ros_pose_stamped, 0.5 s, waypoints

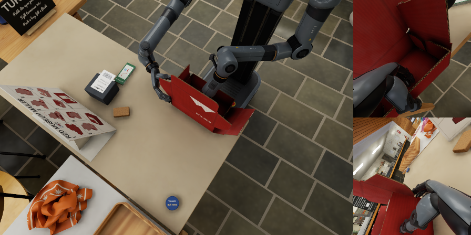R 570 -101 903, -23 97 -1, 91 21 -36, 77, tips 17 3 125, 28 94 126, 6 98 125, -18 110 119. L 456 39 824, -17 3 -99, -98 14 17, 42, tips 17 -17 123, 26 -76 124, 6 -75 125, -15 -76 121. Base. Camera 930 245 1821, -26 -24 -93, -61 79 -4
right_pose: {position: {x: 0.5702, y: -0.1011, z: 0.9034}, orientation: {x: -0.537, y: -0.466, z: -0.327, w: 0.623}}
right_gripper: {position: 0.0767}
right_thumb: {thumb_x: 0.0170, thumb_y: 0.0029, thumb_z: 0.1253}
right_index: {index_x: 0.0279, index_y: 0.0939, index_z: 0.1255}
right_middle: {middle_x: 0.0056, middle_y: 0.0983, middle_z: 0.1245}
right_ring: {ring_x: -0.0183, ring_y: 0.1102, ring_z: 0.1193}
left_pose: {position: {x: 0.4563, y: 0.0394, z: 0.8245}, orientation: {x: 0.652, y: -0.754, z: -0.064, w: 0.055}}
left_gripper: {position: 0.0424}
left_thumb: {thumb_x: 0.0175, thumb_y: -0.0167, thumb_z: 0.1233}
left_index: {index_x: 0.0262, index_y: -0.0761, index_z: 0.1244}
left_middle: {middle_x: 0.0056, middle_y: -0.0751, middle_z: 0.1249}
left_ring: {ring_x: -0.0151, ring_y: -0.0756, ring_z: 0.1211}
base: {forward: 0.0000, left: 0.0000, turn_left: 0.000}

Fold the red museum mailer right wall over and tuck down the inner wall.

right_pose: {position: {x: 0.5699, y: -0.0800, z: 0.8973}, orientation: {x: -0.645, y: -0.475, z: -0.356, w: 0.481}}
right_gripper: {position: 0.0561}
right_thumb: {thumb_x: 0.0176, thumb_y: 0.0119, thumb_z: 0.1252}
right_index: {index_x: 0.0277, index_y: 0.0881, index_z: 0.1254}
right_middle: {middle_x: 0.0056, middle_y: 0.0916, middle_z: 0.1244}
right_ring: {ring_x: -0.0182, ring_y: 0.1068, ring_z: 0.1210}
left_pose: {position: {x: 0.4543, y: 0.0400, z: 0.8125}, orientation: {x: 0.651, y: -0.754, z: -0.067, w: 0.059}}
left_gripper: {position: 0.0404}
left_thumb: {thumb_x: 0.0181, thumb_y: -0.0185, thumb_z: 0.1239}
left_index: {index_x: 0.0260, index_y: -0.0773, index_z: 0.1246}
left_middle: {middle_x: 0.0056, middle_y: -0.0753, middle_z: 0.1249}
left_ring: {ring_x: -0.0153, ring_y: -0.0757, ring_z: 0.1211}
